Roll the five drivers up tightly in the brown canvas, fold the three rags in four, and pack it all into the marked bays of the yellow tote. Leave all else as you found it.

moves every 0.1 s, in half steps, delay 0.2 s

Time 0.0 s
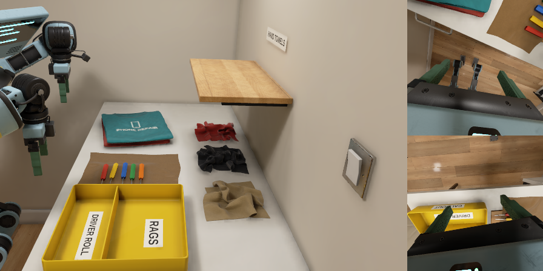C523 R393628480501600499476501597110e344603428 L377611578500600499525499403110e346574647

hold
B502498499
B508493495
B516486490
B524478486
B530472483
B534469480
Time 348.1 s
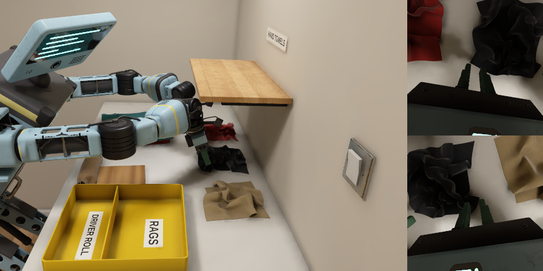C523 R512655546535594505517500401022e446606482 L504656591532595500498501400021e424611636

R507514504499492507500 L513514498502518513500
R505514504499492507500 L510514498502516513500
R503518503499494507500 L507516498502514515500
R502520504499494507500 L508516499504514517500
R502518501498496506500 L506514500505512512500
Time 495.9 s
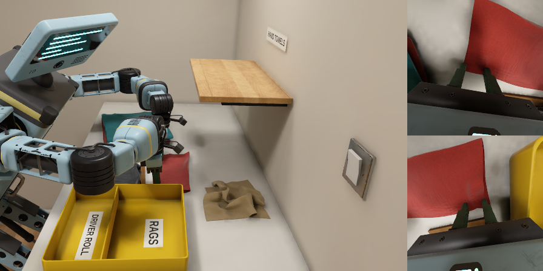C523 R470665517511599502511501401030e440609442 L467665571500600500510500400040e426608637

R504456495 L505466494
R508446491500500503500 L508460488500500500506
R513444479 L514460478
R517446472500500500503 L519468469500500500505
R519452463e487474481 L520480462
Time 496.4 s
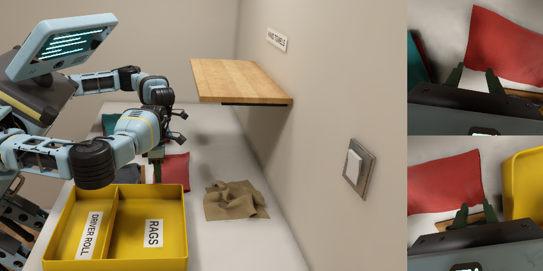C523 R471655515508600501510500401033e440605443 L468657569500600500511500401051e427605635

R519460461e484476476 L520490459
R519466458500500497500 L523498456
R522472453500500494503 L524502452500500500505
R522476448500500494500 L525508447
R519480445501500496500 L523512446e510500440
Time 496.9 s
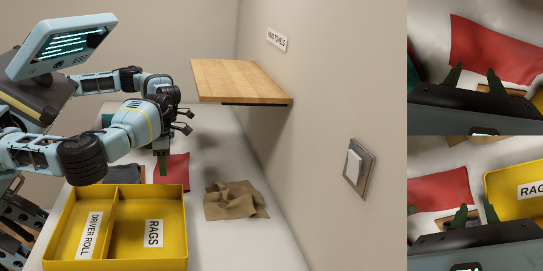C523 R476644505510599501510500400039e436600437 L474653558499600500511500401061e430603624

R515486452501500496500 L520512453
R512492465 L515510465
R507496483 L507508483
R502498494
hold
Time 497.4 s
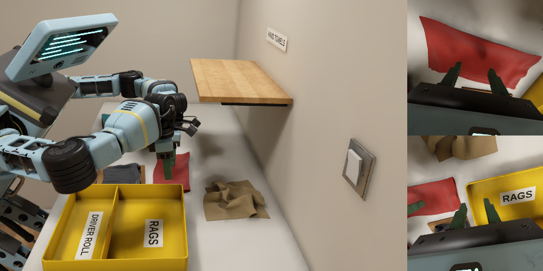C523 R481640493513599501510500400039e432600429 L479656546499600500511500401061e433604609

L500500500
hold
hold
hold
L501500498
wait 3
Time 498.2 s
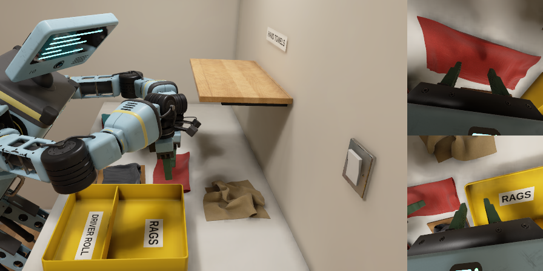C523 R481639492513599501510500400039e431600429 L479656546499600500511500401061e433604608

L498512496500504500500
L497526492500506497503
L498534490500508497500
L499530492500508500500
L500518494
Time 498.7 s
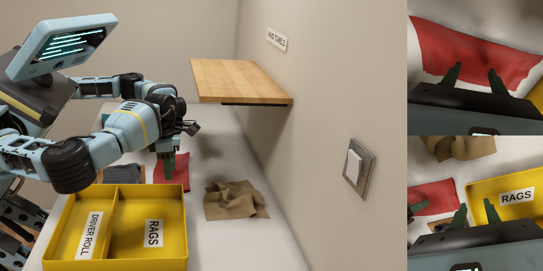C523 R481639492513599501510500400039e431600429 L479660545500600500508500400064e434606608

hold
L500502500
hold
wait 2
L500504500
L500510500
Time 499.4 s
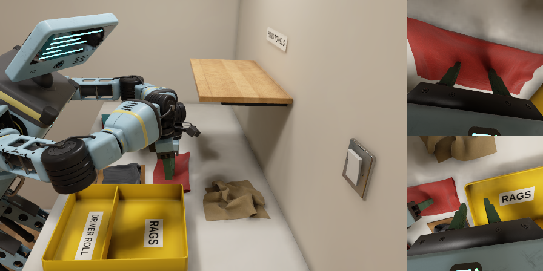C523 R481639492513599501510500400039e431600429 L479663544500600500505500400064e434608607

L502514501
L502510501
L502510501
hold
L500508503
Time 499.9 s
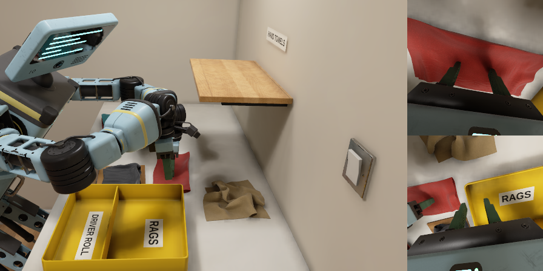C523 R481639492513599501510500400039e431600429 L479665544500600500505500400064e434609607

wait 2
L502508501501500498493
hold
L500506503
L499506502502500501500
L499506502502500501494
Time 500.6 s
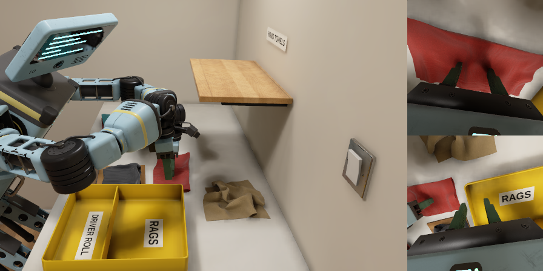C523 R481639492513599501510500400039e431600429 L479665544501600499505499400057e434609607

hold
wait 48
L502508501502500501493
hold
L499506502
hold
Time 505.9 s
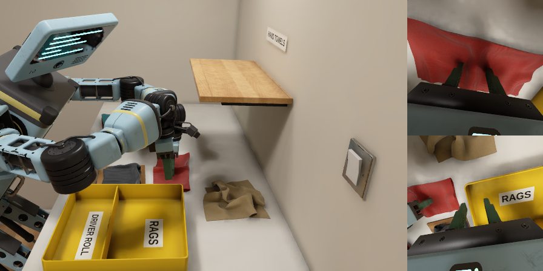C523 R481639492513599501510500400039e431600429 L479665544501600499505499400045e434609607

L499506502500500500494
hold
L500506503502500501497
L499506502502500501490
L500508500502500501496
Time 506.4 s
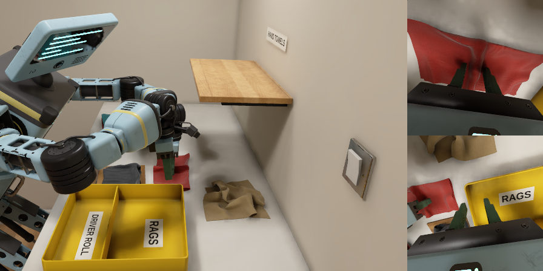C523 R481639492513599501510500400039e431600429 L479665544501600499505499400036e434609607

hold
L499506502500500500494
hold
hold
L500506500502500501497
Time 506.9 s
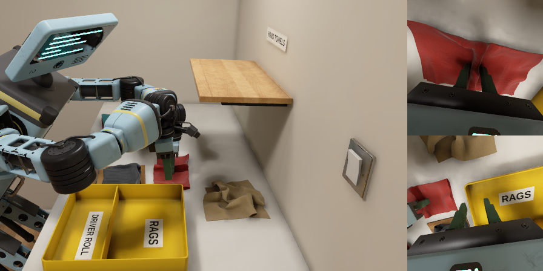C523 R481639492513599501510500400039e431600429 L479665544501600499505499400026e434609607

hold
hold
L500506500500500500496
hold
hold
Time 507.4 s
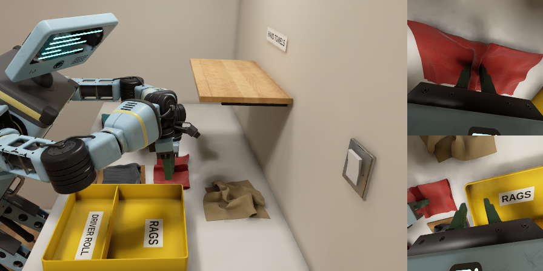C523 R481639492513599501510500400039e431600429 L479665544500600500505500400019e434609607

hold
L499508502502500501493
hold
L500506500
hold
L499506502500500500495
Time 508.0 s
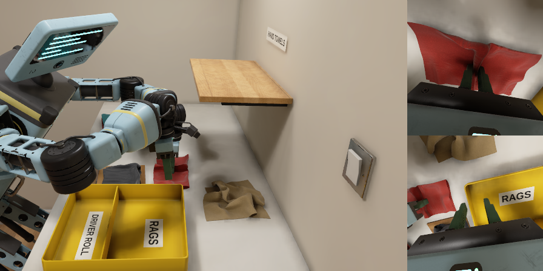C523 R481639492513599501510500400039e431600429 L479665544500600500505500400014e434609607

hold
hold
hold
L500506500500500500495
hold
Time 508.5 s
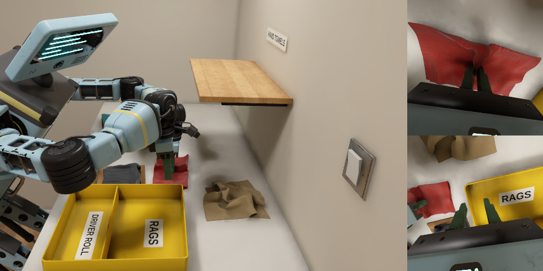C523 R481639492513599501510500400039e431600429 L479665544501600500505500400011e434609607

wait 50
L500504500
hold
hold
hold
hold
hold
hold
L500490500502500501500
L500476500
L498456499
L497444500
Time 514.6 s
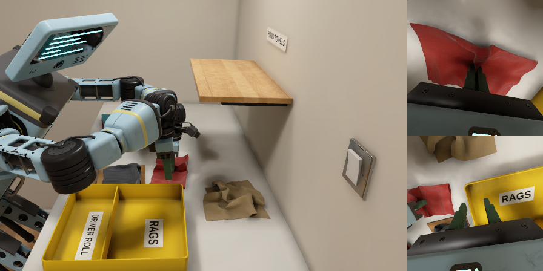C523 R481639492513599501510500400039e431600429 L479664544500600500505500400004e434609607

L497438500
L499438502502500501500
L497440500e494462495
L496442502
L492442506
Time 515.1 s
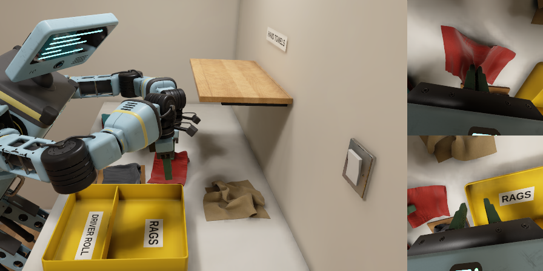C523 R481639492513599501510500400039e431600429 L479650544500600500505500400004e433602606

L487444512
L480446523500498500500
L474452533
L470466537500498500500
L467480538
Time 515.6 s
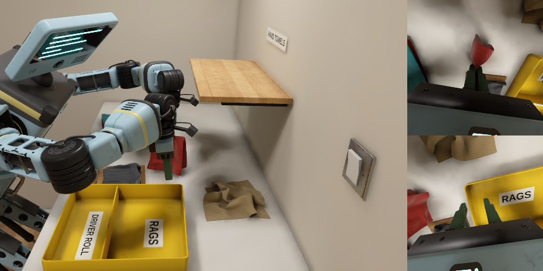C523 R481640492513599501510500400039e431599429 L476634547500600501506501400004e432594608

L466488539500498500500e489488549
L464492541
L462496546500496503500
L461496548
L461498548500498500500e475484558
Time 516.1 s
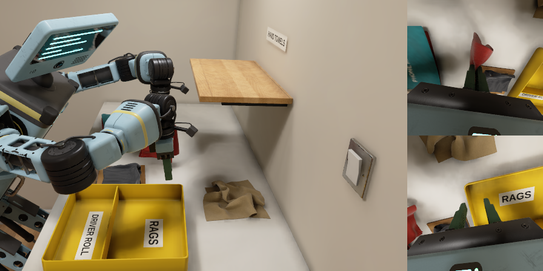C523 R481640492513599501510500400039e431600429 L466629557500600500507500400004e428591622

L458498548500498500500e470476559
L456496547e472486553
L458498545502498501500e474498551
L459500544e473500548
L457504542
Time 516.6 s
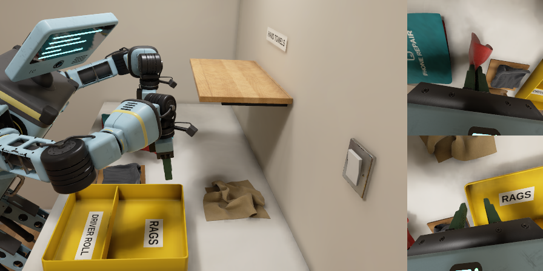C523 R481639492513599501510500400039e431599429 L455628570500600500510500400004e422588638

L457504542
L459506541
L467506532
L476504521
L487502512
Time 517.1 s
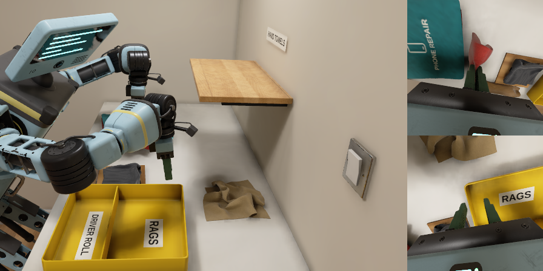C523 R481639492513599501510500400039e431599429 L443629581500600501510501401004e414589651

L495502503
hold
L501500498
hold
hold
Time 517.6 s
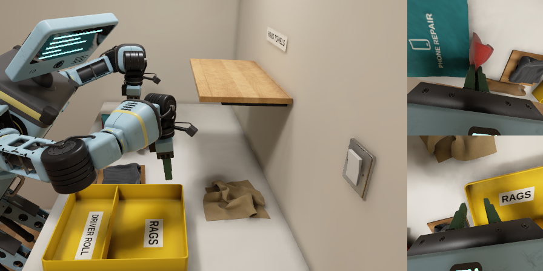C523 R481639492513599501510500400039e431599429 L440629584500600501510501401004e411590654

hold
hold
hold
hold
hold
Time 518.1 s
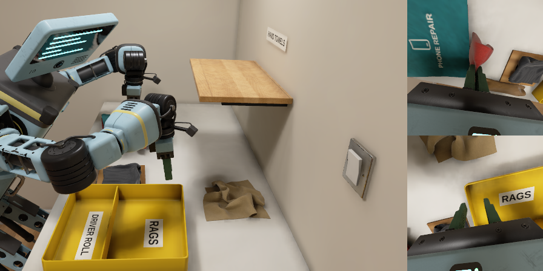C523 R481639492513599501510500400039e431599429 L440629584500600501510501401004e411590654

hold
hold
hold
hold
L502500501504500498500
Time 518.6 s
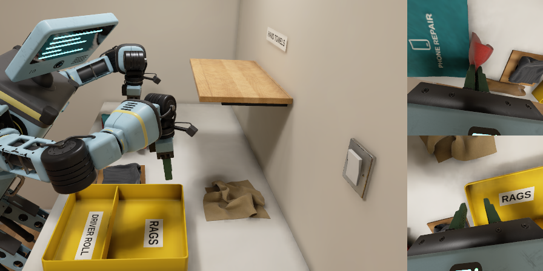C523 R481639492513599501510500400039e431599429 L440629584500600501510501401004e411590654

L503500503512500495500
L505502504522500493500
L505506504528500493500
L506510502529500491500e513464461
L507510498529500491500e509452457
L505516488529500494500e519466445
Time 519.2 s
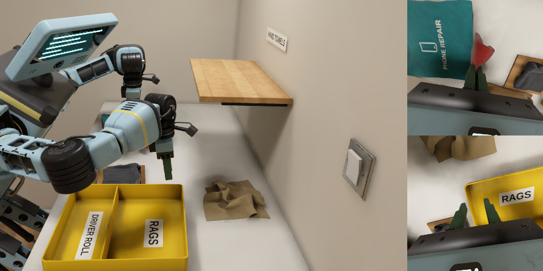C523 R481639492513599501510500400039e431599429 L441630585504599515511515402004e414587649

L504524477528498498500e530482433
L507524471523498501500e525480432
L504522469516500500500e517478438
L502520467510500501500e515488447
L503520466509500502500
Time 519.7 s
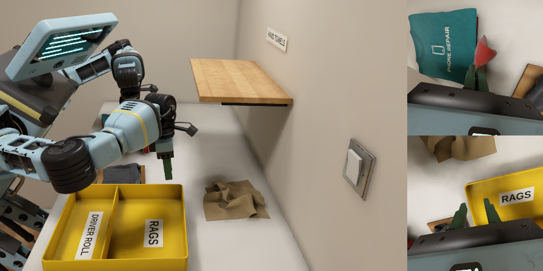C523 R481639492513599501510500400039e431599429 L442635581507591540512539409004e420578634

L505522467507498504500
L502524467506498502500
L502526470506500502500
L502530473505500504500
L501532474505498504500e507502461
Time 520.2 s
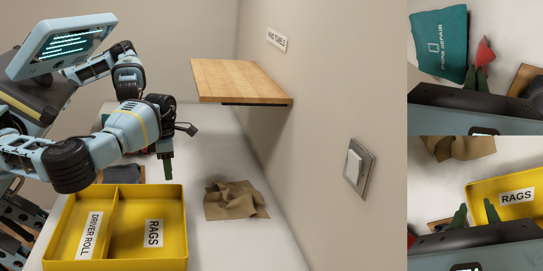C523 R481640492513599501510500400039e431599429 L443641572504588548512547413004e425579620

L501532474503498503500e503492454
R500500500 L502530473505500504500e504500459
L503532476503500505500
L503534476503498505500
L504534477503498505500
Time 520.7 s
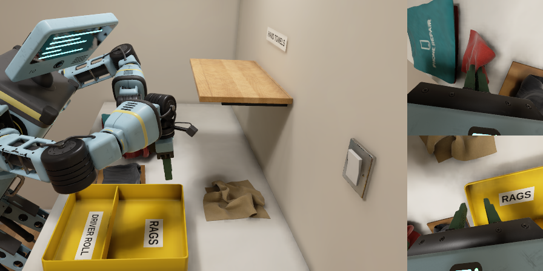C523 R481639492513599501510500400039e431599429 L444649565501586552511551415004e427580609

L503534476503498505500
L501532477500498506500
L502526480
L502518486500500503500
L499510492
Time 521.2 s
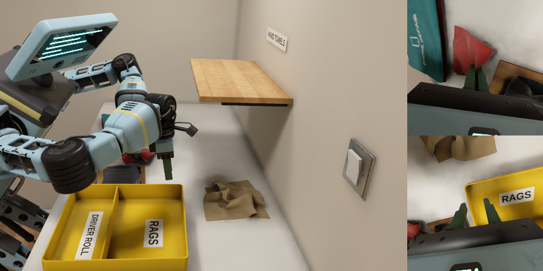C523 R481640492513599501510500400039e431599429 L445658558495584554509554416004e430588600

hold
L500500500
hold
hold
hold
L502498501500500500506
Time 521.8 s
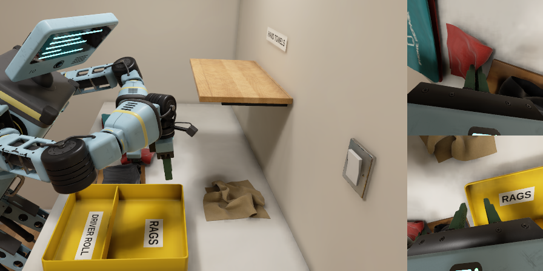C523 R481640492513599501510500400039e431599429 L445661556494584554509554416004e431590598

L500498503500500500514
L500498503
L500498503
L500498503501500498500
hold
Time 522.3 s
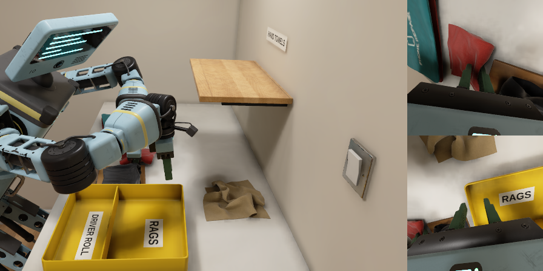C523 R481640492513599501510500400039e431599429 L445661557494584554509554416018e431590598

hold
L501494487497500500503
L501486474493500499506
L502476470489502498500
L504468469483502498504e493478505
